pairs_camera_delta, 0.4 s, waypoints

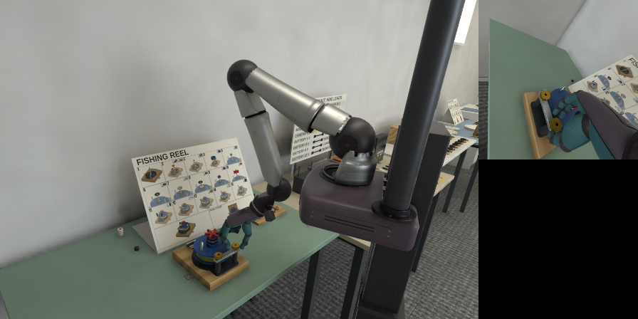R -14 276 1037, -10 93 35, -99 -11 0, 30, tips 15 24 125, 24 70 126, 6 69 125, -10 41 66, -21 39 60. Base. Camera 732, 6 -93 -35

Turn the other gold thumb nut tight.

position x=+2 y=-1 z=+2 rotation rx=+2.9 ry=-48.3 rz=-18.2 grip=+1 thumb thumb_x=+0 thumb_y=+0 thumb_z=+0 index index_x=+0 index_y=+1 index_z=+0 middle middle_x=+0 middle_y=+0 middle_z=+0 ring ring_x=+0 ring_y=+0 ring_z=-1 little little_x=+0 little_y=+0 little_z=+0 | base forward=+0 left=+0 turn_left=+0.0
